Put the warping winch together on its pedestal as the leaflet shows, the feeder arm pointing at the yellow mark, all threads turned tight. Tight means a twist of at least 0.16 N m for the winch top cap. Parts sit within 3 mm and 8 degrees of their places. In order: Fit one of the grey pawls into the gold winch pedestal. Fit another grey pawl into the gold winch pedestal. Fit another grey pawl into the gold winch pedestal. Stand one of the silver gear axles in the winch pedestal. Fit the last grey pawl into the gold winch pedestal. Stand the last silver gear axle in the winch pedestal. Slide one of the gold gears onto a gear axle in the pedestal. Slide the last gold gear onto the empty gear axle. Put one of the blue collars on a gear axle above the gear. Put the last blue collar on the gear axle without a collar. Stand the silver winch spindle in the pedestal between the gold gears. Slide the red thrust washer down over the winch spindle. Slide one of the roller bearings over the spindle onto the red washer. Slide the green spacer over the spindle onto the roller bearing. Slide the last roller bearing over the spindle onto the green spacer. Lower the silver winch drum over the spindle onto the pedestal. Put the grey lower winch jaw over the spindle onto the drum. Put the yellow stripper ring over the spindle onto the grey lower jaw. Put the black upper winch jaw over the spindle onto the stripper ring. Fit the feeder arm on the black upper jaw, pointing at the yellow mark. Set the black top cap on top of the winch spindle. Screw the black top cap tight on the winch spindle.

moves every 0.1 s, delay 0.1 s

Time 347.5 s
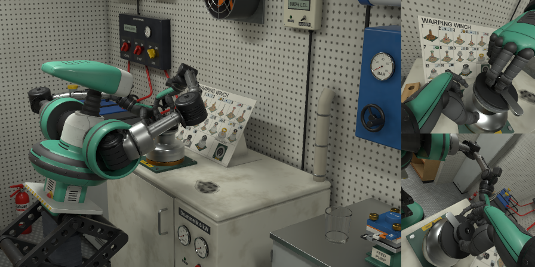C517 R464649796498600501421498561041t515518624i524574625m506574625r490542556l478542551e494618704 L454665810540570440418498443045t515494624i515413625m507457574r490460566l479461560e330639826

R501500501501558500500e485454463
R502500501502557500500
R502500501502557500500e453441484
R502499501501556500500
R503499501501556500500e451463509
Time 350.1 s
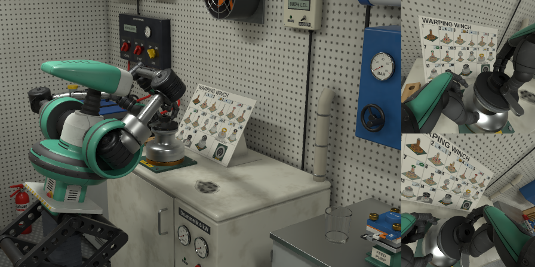C517 R465649796500600500598500520048t514512624i523575625m506576626r490543556l478542551e476601713 L454665811540570440418498443045t515494624i515413625m507457574r490460566l479461560e330639826

R500500499499439500500t501501500r500498506
R499500500499439501500r500499503l501498504
R499500500499440501500r500500502e532535475
R500501500500440501500r500500502l501499503
R500500500500440501500l500500502
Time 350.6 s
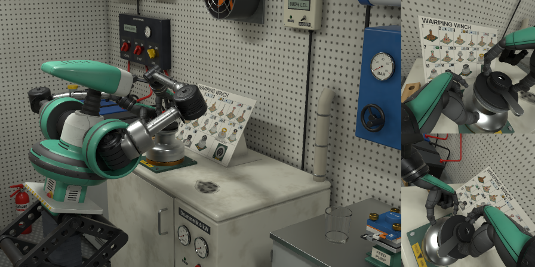C517 R465650796500600499533500594054t515512624i523581625m506582626r490541562l479539556e494612697 L454665810540570440418498443045t515494624i515413625m507457574r490460566l479461560e330639826

R500500500500439501500r500500502l500500502e512539509
R499500500499439501500r500500502
R499500500499439501500l500500501
R499500500499439501500r500499501e485516540
R500500500500439501500
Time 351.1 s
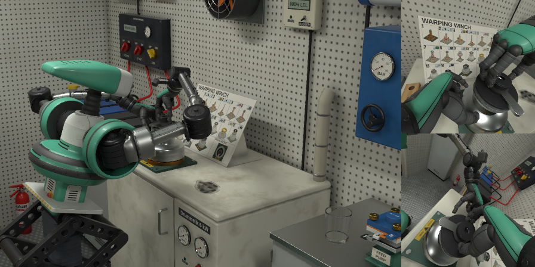C517 R465650795500600500436500577054t515512624i523581625m506582626r490541565l479539559e499629703 L454665810540570440418498443045t515494624i515413625m507457574r490460566l479461560e330639826

R499499500500440500500r500499501e467497550
R499500500500443500500t500503500i500497500m500497499e461489545
R499499500500462499500t500505500i500495500m500494499e470483529
R500499500500483499500t500505500m500495500
Rt500504500i500495500m500495500
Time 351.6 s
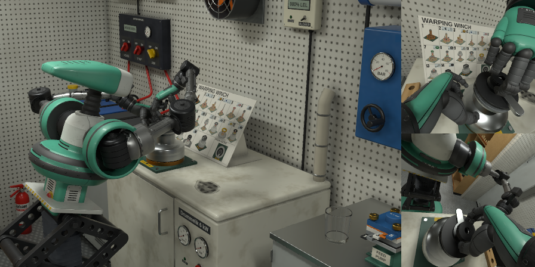C517 R465650796499600501400499494049t515515624i523578625m506579625r490540566l479539559e485628723 L454666811540570440418498443045t515494624i515413625m507457574r490460566l479461560e330639826

Rt500504500i501500500m500495500e498494501
R500500499t500501500m500499500
R500500499499503500500t501506499i500497499m500497499r500500499l500500499
R501501499500522500500t501511498i499494499m500495498r500500497l501500497
R501500500500544500500t502515497i499493499m500494498
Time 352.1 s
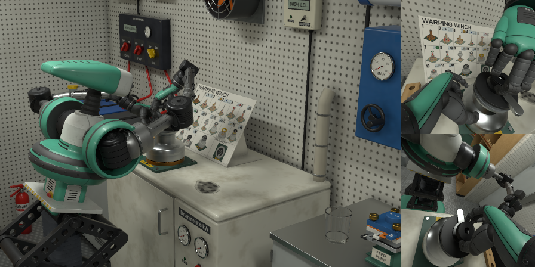C517 R465650796500600500400500492044t514517624i524576625m506575625r490540566l478539559e484626724 L454665811540570440418498443045t515494624i515413625m507457574r490460566l479461560e330639826

R501500499501558500500r500500497l501501497
R501500499501561500500i499492499m500492498r500500497e529489446
R500499499501562500500r500500497l500500498
R500499500501561500500r500500497l500500498
R500499500502560500500e496461465
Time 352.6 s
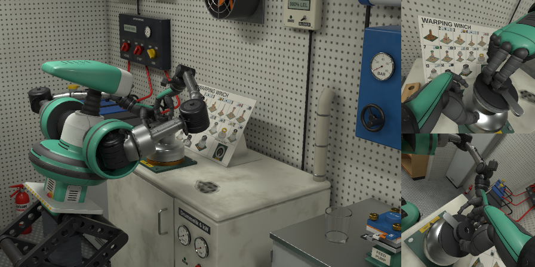C517 R465650796500600499431501573041t515519624i524576625m506575625r490540561l479540555e497623702 L454665810540570440418498443045t515494624i515413625m507457574r490460566l479461560e330639826

R500499500502559500500m500493499r500501497l500501498
R500499500501559500500e474450488
R500499500501560500500
R501498500501561500500t501514498r499501499l500501499
R501498501501562500500e467477528
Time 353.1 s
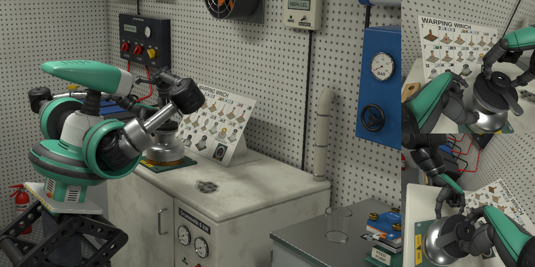C517 R465650795500600500525500597041t515518624i524575625m506574625r491541558l479540552e489601692 L454666810540570440418498443045t515494624i515413625m507457574r490460566l479461560e330639826

R501498501501562500500e474494540
R500498501501561500500t501516497i499494499m500495498r500501499l500501499
R500498501501561500500e467502546
R500498501500559500500e474515548
R500498501500540500500e487519535
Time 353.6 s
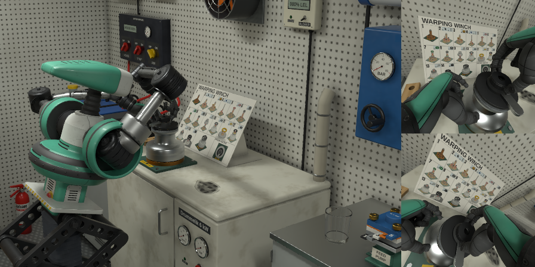C517 R465650795499600501596500527041t513517624i524573625m506573625r490542556l478542551e474596709 L454665810540570440418498443045t515494624i515413625m507457574r490460566l479461560e330639826

R500498500500518500500
R501498500t506516498i499496500r500501499
hold
hold
R501499501t503509499i500497499m500497499
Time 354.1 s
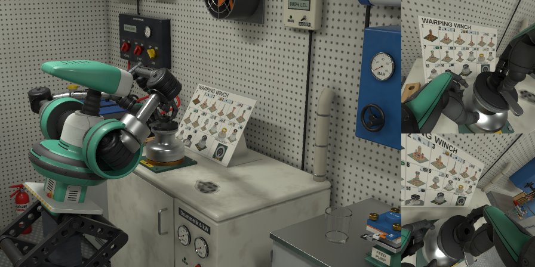C517 R465650795500600501600500491041t513517624i524574626m506573625r490543556l478542551e470600718 L454665810540570440418498443045t515494624i515413625m507457574r490460566l479461560e330639826

R501499501499499501500t500501500i500499500m500499500
Rt500499500i500501500m500501500
R500499501500495501500t500499500i500502500m500502500
R500500500500477501500t500499500i500503500m500503500
R500501500499457501500t500499500i500503500m500503500
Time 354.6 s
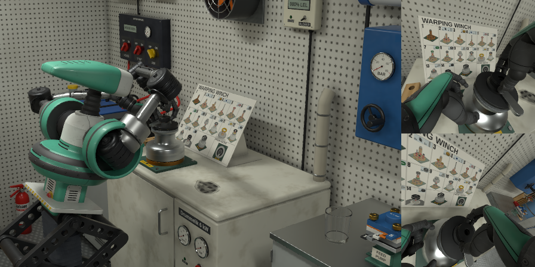C517 R465650796500600501600500493045t512514624i524574625m506575625r490543556l478542551e471600718 L454665811540570440418498443045t515494624i515413625m507457574r490460566l479461560e330639826

R501501499499444500500t501496500i500506500m500506500r500498504l500499501e538506463
R500501499499440500500t502497500l501497503
R499500499500439500500t502499500r500498507l500498504
R499500499499439501500t502501500l501499506e537529467
R500500500499439501500r500500504
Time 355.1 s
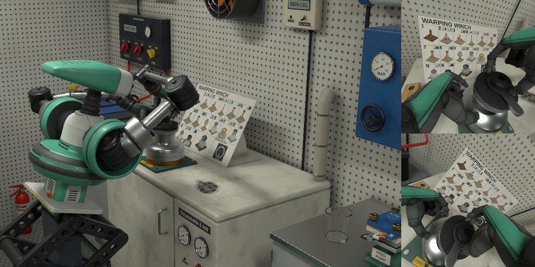C517 R465650796500600500568500573055t514511624i524581625m506581625r490541560l478540554e488605702 L454665810540570440418498443045t515494624i515413625m507457574r490460566l479461560e330639826

R500500500499439501500r500500502l501499504
R500500500500440501500r500500502l500500502e520540496
R500500500500440501500r500500502
R499500500500439501500l500500501
R499501500499439501500
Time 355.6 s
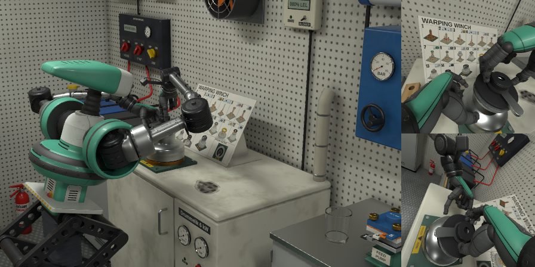C517 R465649796501600500472500596054t515512624i524581625m506581625r490540565l479539559e499623696 L454665810540570440418498443045t515494624i515413625m507457574r490460566l479461560e330639826

R499500501500439501500e486519540
R499500500500439501500
R499500500500439500500
R499499500499443500500t500503500i500497500m500497500e459488547
R499499500499462499500t500505500i500495500m500495500
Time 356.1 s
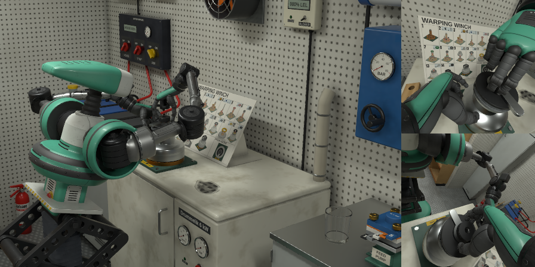C517 R465650796499600501403499525054t515512624i524581625m506581625r490540566l479539560e492632717 L454665810540570440418498443045t515494624i515413625m507457574r490460566l479461560e330639826

R500498499500484499500t500505500i500495500m500495500e486486510
R501500498500497499500t500505500i500495500m500495500
Rt500499500i500495500m500495500
R500499500500499499500t501500500i500499500m500499500
R500500500500503499500t501506499i499497499m500497499r500500499l500500499
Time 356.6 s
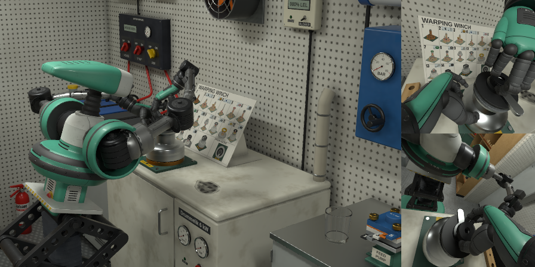C517 R465650796499600501400499491044t515516625i524576626m506576626r490540566l479539560e484627724 L454665810540570440418498443045t515494624i515413625m507457574r490460566l479461560e330639826

R501500500500523500500t501512498i499494499m500495498r500500497l500500497
R502500500500545500500t501515498i499493499m500494498l501500497e533501461
R502500499501558500500r500500497
R501500499501561500500i499491499m500492499r500500497l501501497e529487446
R500500500501561501500r500500497
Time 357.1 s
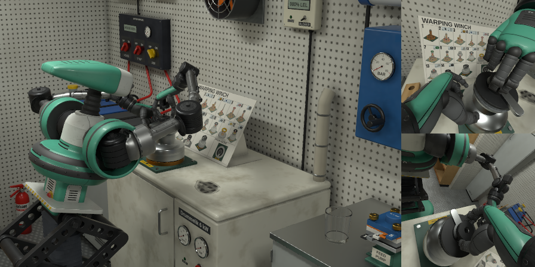C517 R465650796501600500408501538041t515519624i524576626m507575625r490540563l479539557e493627712 L454665810540570440418498443045t515494624i515413625m507457574r490460566l479461560e330639826

R500500500501561501500r500500497l500500498
R501500500501560500500m499493498r500500497l500500498e497462466
R501500499501559500500
R500499500501559500500
R501499500501560500500t500514497r499501498l500501498e469454501
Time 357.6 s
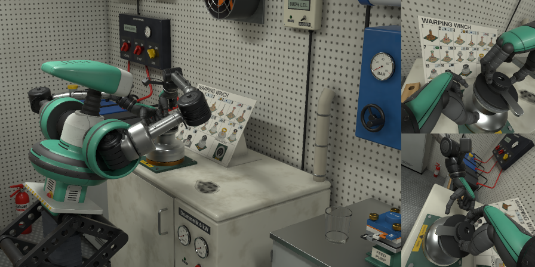C517 R465650796500600499485500599041t515518625i524575626m506574625r491540558l479540553e496612693 L454665810540570440418498443045t515494624i515413625m507457574r490460566l479461560e330639826

R501499500501561500500
R501499500501562499500e464472527
R501498501501562499500r500502499l500501499e472491539
R501498501501561500500e473501545
R500498501501561500500e471506546
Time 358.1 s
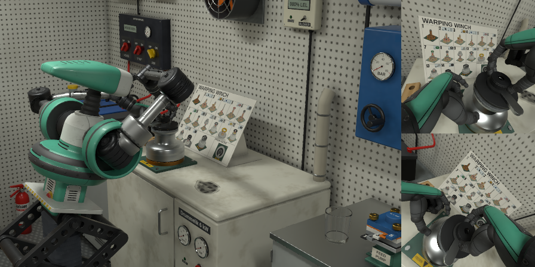C517 R465650795500600500578500563041t515517624i524574626m506573625r490541556l478541551e481597701 L454665810540570440418498443045t515494624i515413625m507457574r490460566l479461560e330639826

R500498500501558500500i500495499m500496499e477518547
R499498500500540500500e487520535
R500498500500518500500t503517498
hold
Rt505516498i499495499
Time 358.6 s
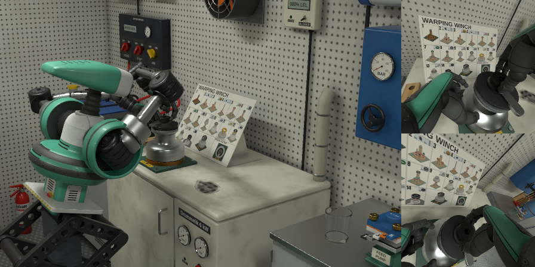C517 R465650796500600500600500491041t512517624i524573626m506573625r490543556l478542551e472602719 L454666811540570440418498443045t515494624i515413625m507457574r490460566l479461560e330639826

hold
R501499501t502509499i499497499m500497499
R501499501500499501500t500501500i500499500m500499500
Rt499499500i501501500m500501500
R500500500500498501500t500499500i501502500m500502500
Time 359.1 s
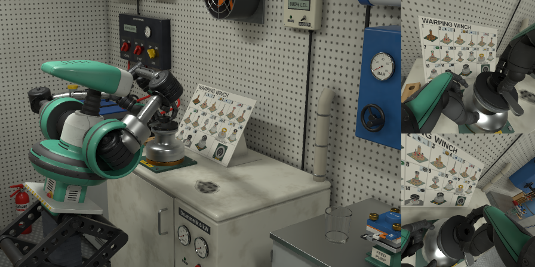C517 R465650796501600500600499491043t513515624i524573625m506573625r490543556l478542551e472602719 L454665810540570440418498443045t515494624i515413625m507457574r490460566l479461560e330639826

R500501500500488501500t500499500i500503500m500503500
R500501500499468501500t500499500i500503500m500503500
R500500500499451501500t501496500i500507500m500506500r500498502l500499501
R500500499499442500500t502497500r500498506l501498505e538508461
R500500499500440500500t502499500i499503500r500500505l500499504
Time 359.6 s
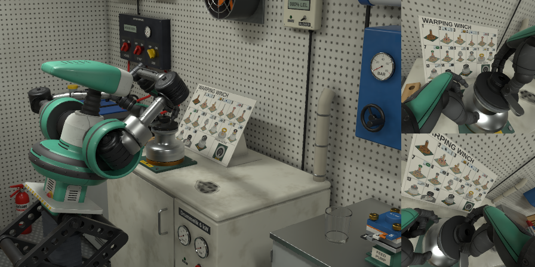C517 R465650796500600500596500528051t513512625i524578626m506578626r490542556l478541551e479603712 L454665811540570440418498443045t515494624i515413625m507457574r490460566l479461560e330639826

R499500500500439501500t501501500r500500503l500500504
R499500500500439501500r500500502l500499504e534531469
R500500500500439501500r500500502l501499504
R500500500500440501500r500500502
R499500500500440501500r500500502
